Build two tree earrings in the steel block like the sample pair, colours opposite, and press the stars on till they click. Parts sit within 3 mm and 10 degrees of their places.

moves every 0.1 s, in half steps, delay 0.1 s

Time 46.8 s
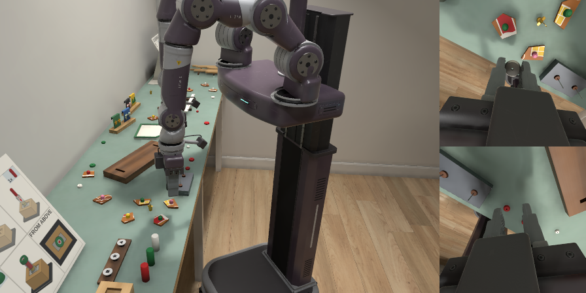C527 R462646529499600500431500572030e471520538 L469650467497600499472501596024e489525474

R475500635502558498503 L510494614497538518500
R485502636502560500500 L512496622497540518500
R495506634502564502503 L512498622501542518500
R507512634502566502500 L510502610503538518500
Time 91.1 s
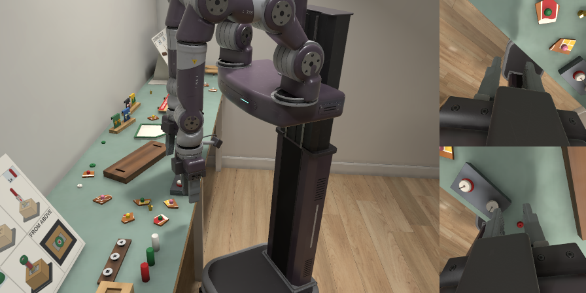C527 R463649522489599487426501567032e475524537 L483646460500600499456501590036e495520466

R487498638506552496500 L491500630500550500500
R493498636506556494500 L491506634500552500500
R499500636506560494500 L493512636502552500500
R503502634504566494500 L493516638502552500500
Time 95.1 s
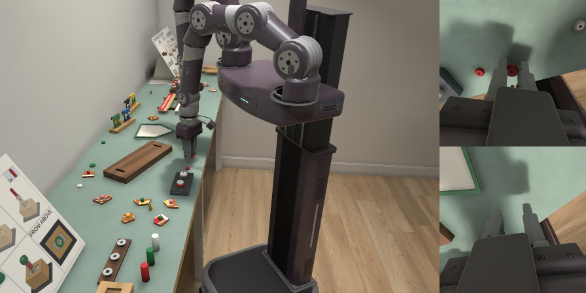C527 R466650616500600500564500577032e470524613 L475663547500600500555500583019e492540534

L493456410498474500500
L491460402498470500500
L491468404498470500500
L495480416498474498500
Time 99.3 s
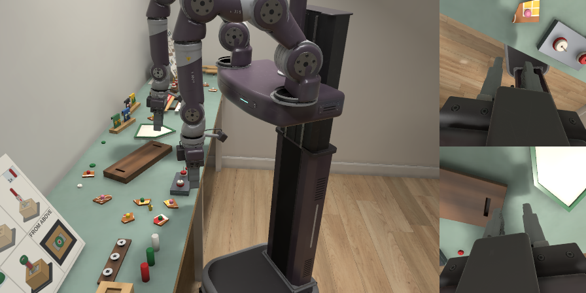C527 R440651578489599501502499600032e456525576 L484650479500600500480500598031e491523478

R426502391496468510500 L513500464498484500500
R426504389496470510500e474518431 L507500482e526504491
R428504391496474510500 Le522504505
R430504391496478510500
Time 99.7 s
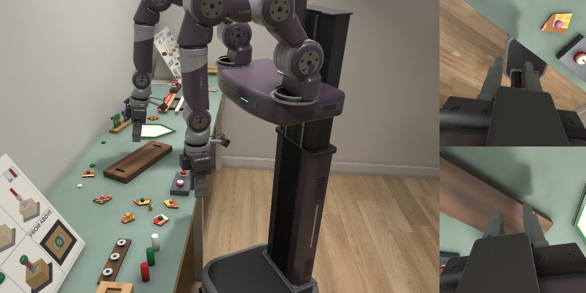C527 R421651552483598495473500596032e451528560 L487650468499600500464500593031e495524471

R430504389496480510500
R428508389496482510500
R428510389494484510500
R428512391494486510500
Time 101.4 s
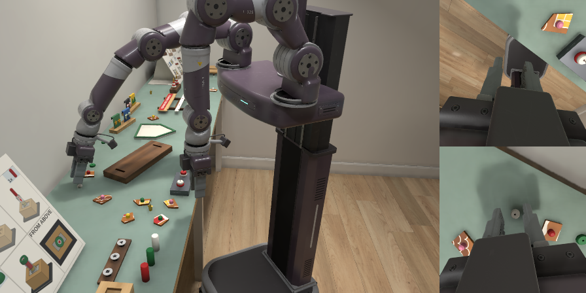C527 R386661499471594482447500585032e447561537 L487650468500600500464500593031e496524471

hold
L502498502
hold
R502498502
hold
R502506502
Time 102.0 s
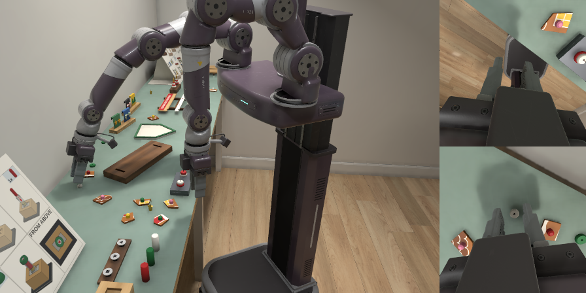C527 R386661499471594482447500585032e447561537 L487650468500600500464500593031e496524471

R502518502
R502524500
R502522500498500500500
R502516500
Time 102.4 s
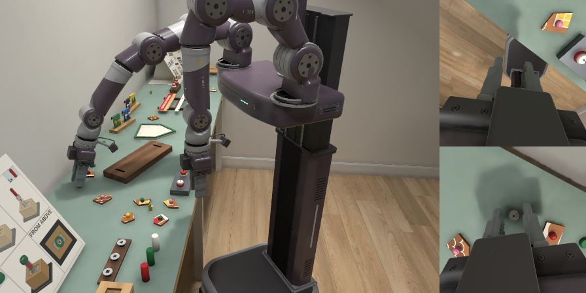C527 R386665499471594482447500585032e447564537 L487650468500600500464500593031e496524471

R502510502
R502504502500500502468
hold
hold
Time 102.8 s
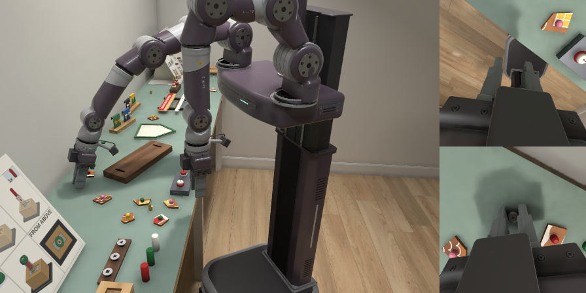C527 R386667500471594482447500585015e447567538 L487650468499600500464500593031e496524471

hold
R502490500
R504470500
R520446503500498500500
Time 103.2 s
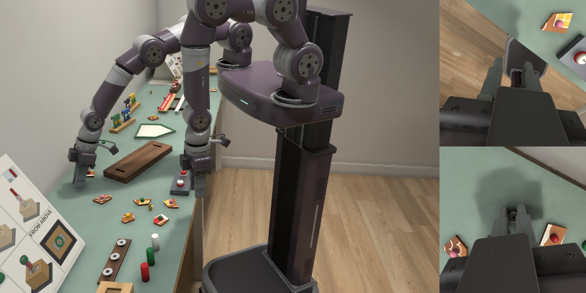C527 R386666499471594482447500585015e447566538 L487650468500600500464500593031e496524471

R548432508500496498500
R576428511500494498500
R602436514502490498500
R620446514502488498500
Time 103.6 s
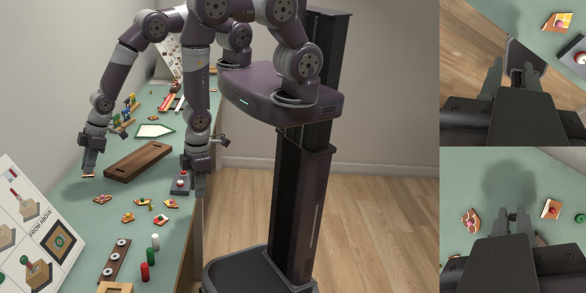C527 R398652501471594480444500583015e450547537 L487650468500600500464500593031e496524471

R625456517502486498500
R617466516502486498500
R602478512500488498500
R590484509500488498500
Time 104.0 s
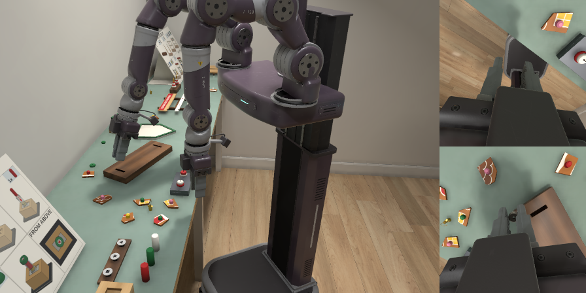C527 R423643505473594478436500577015e461528537 L488650468500600500464500593031e496524471

R594486509500486498500
R612488512500480498500
R630494515500476500500
R632506515500474500500
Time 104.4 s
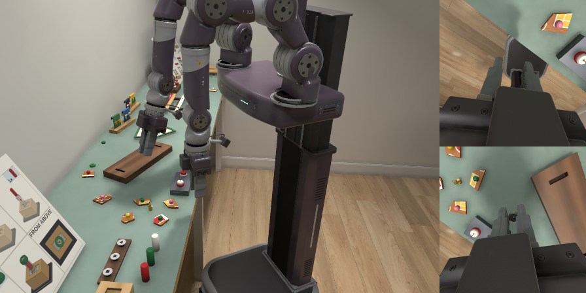C527 R442641507476594476429500570015e471521536 L487650468500600500464500593031e496524471

R620520514500472498500
R594534511500476498500
R564540510500484498500
R532536505500490498500
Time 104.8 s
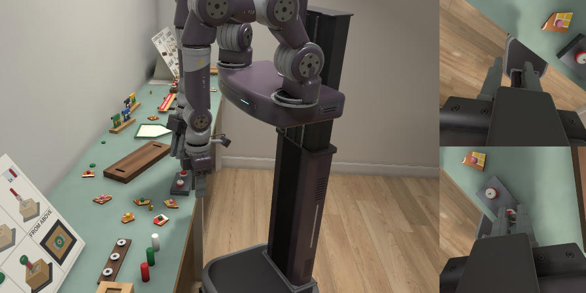C527 R469646510481594472416499555015e481522531 L488650468500600500464500593031e496524471

R514526502
R504512502
hold
hold
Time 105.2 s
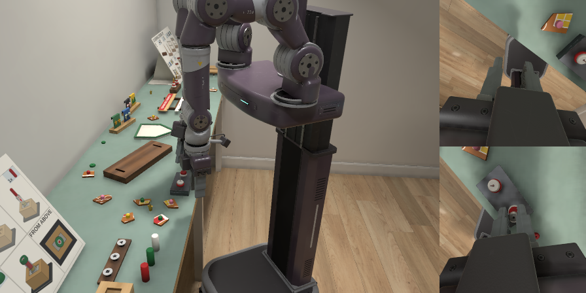C527 R471651510483594471415500552015e482528528 L487650468500600500464500593031e496524471

hold
R502500502
R504502502
R506504502
R504506502
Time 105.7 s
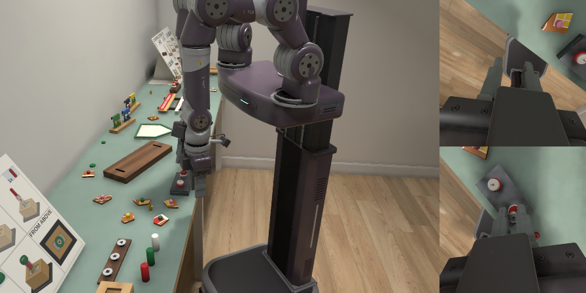C527 R471652510483594471415500552015e482528527 L487650468500600500464500593031e496524471

R502506502
R502508502
R502506502
R500502502
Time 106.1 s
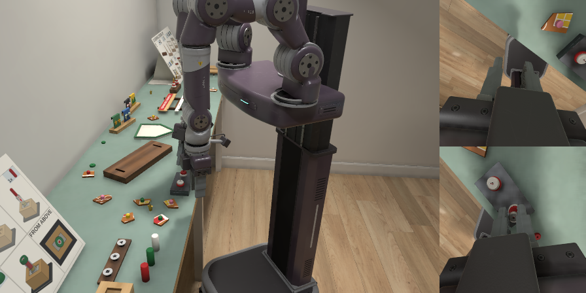C527 R472654510483594471415500552015e482530527 L487650468500600500464500593031e496524471

hold
hold
R502508500
R502516500498500500500
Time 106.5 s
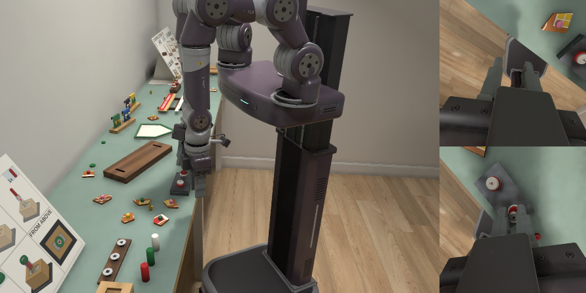C527 R472654510482594471415500552015e481531527 L487650468500600500464500593031e496524471

R502516502
R500512502500500500513
hold
R502500502
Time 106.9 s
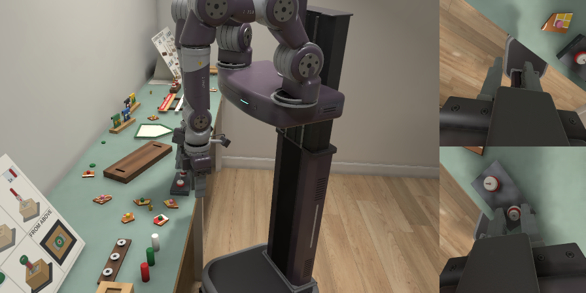C527 R472658510483594471415500552028e481534526 L487650468500600500464500593031e496524471

hold
R502494502
R502476502
R500460508500502500500
R489460542504512498500
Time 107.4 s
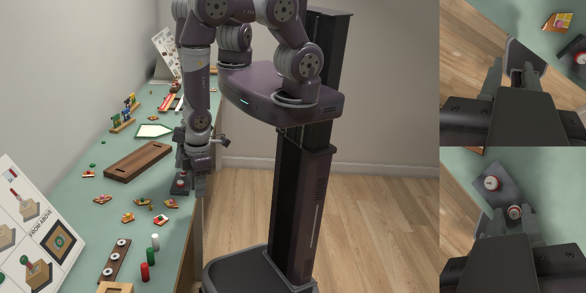C527 R472657510483594471415500552028e481532526 L487650468500600500464500593031e496524471

R477470579510524494500 L500496506
R468482609512538490500 L495488520500506500500
R463492631514548487500 L491480538500516500500e505484534
R465498637515556485500 L486480568500528500500
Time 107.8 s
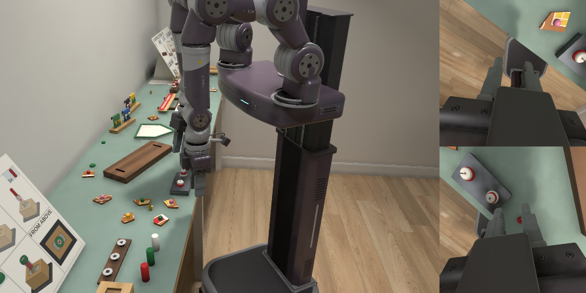C527 R467649526482596479425501566028e475524536 L487649470499600500466500594031e496523473

R465500637513562484500 L481486593500538500500
R465504637511566482500 L474492613500546500500
R469506629509564482500 L470498625500550500500
R474504609508556486500 L469506631500550498500
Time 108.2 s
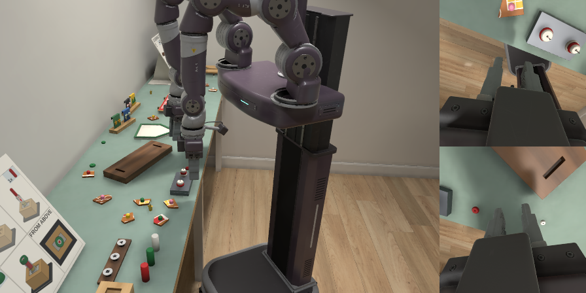C527 R459649556490599494462502592028e461523558 L482646488500600500493500600031e495520489

R479504587506546488500 L471516631500548500500
R486502560504532492500 L472528625502542500500
R493500538502520494500 L474538619504536500500
R497500516 L481546593504528500500
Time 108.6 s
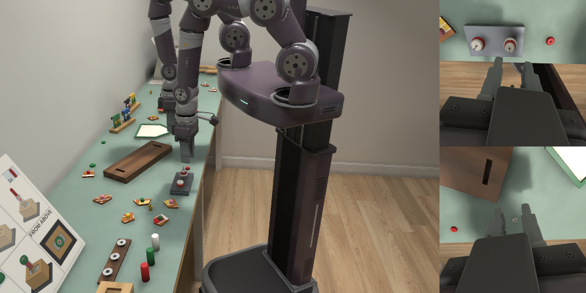C527 R453650576498600499495501600028e455523576 L475650517500600498528501596031e493526512

L488550566502520500500
R502498498502502500500 L493544536502510502500
L498534514
L502518504
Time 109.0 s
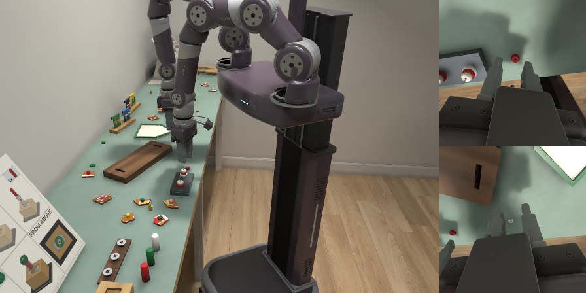C527 R453650578500600499499501600028e455523578 L472659532501600499542501591031e492537523

hold
hold
hold
hold
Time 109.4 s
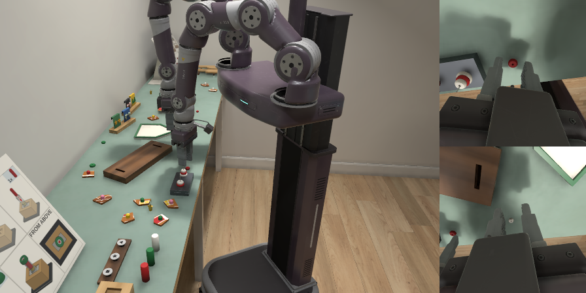C527 R453650578500600500500500600028e455523578 L472663533500600500542500591031e491539523

hold
R502498496 L502498496
hold
hold
hold
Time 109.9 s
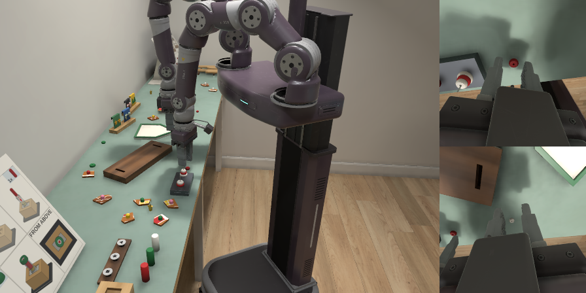C527 R453650577500600500500500600028e455523578 L472663532500600500542500591031e491539523

L504512502
L504526502500502500500
L504526502
L504522502
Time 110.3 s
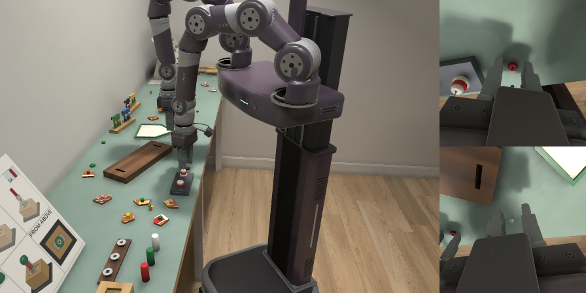C527 R453650577500600500500500600028e455523578 L472666533500600500543500590031e490542524

L504514500
L504506500502500500468
hold
hold
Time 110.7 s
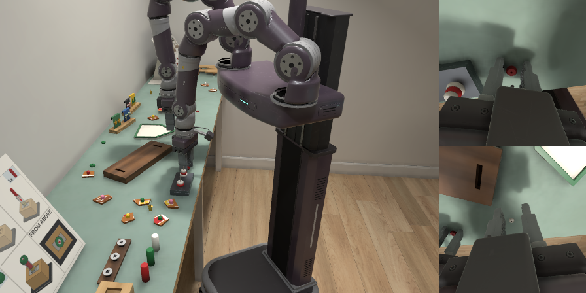C527 R453650577500600500500500600028e455523578 L472669533500600500543500590015e490545524

hold
L502498498
Re498500500 L502482498e514488495
L502462496
L501442484500496500500
